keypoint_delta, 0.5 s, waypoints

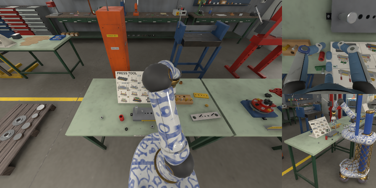R 209 613 469, 0 100 0, -87 0 49, 23, tips 0 -19 146, 17 9 146, -17 10 147. Base. Head 0 50. Camera 1604, 0 76 65, 100 0 0

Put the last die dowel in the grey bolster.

R662521560496500497507501499t500500500i500500500m500500500 B500500500 E499500
